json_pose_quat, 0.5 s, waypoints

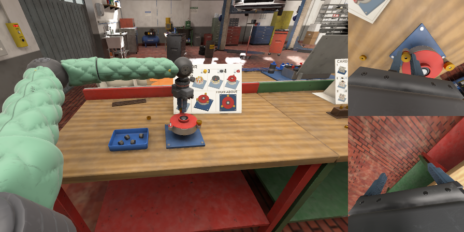R 660 -560 223, 0 0 -100, 0 100 0, 110. L 745 360 111, 0 0 -100, -37 -93 0, 24. Head 31 32. Camera 137 43 503, 72 43 -54, 51 -86 -1
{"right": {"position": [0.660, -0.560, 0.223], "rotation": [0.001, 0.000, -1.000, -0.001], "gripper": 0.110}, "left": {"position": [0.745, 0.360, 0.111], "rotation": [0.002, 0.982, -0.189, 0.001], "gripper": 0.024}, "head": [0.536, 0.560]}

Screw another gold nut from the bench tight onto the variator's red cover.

{"right": {"rotation": [0.001, 0.000, -1.000, 0.000]}, "left": {"position": [0.745, 0.361, 0.111], "rotation": [0.000, 0.746, -0.666, 0.001], "gripper": 0.000}, "head": [0.535, 0.560]}
